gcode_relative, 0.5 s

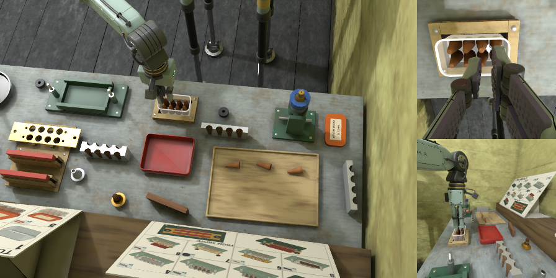R 604 -57 87, 2 0 -100, 3 -100 0, 11. Camera 1135 264 1130, -37 -15 -92, -21 97 -8

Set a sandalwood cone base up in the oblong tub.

G91 G1 X31.8 Y109.2 Z4.5 A1.4 B-0.8 C-19.0 S11.2
